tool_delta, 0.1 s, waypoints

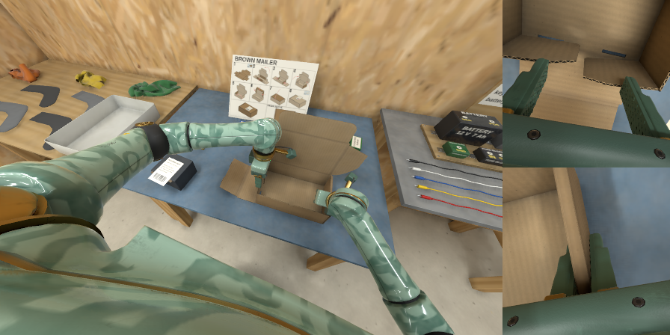R 279 570 279, 18 84 51, 95 0 -33, 9. L 40 516 347, 1 100 1, -32 1 -95, 73. Base. Camera 600, 0 80 60, 100 0 0

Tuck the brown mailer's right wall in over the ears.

R491497514501500501498 L499499507502500500501 B500500500
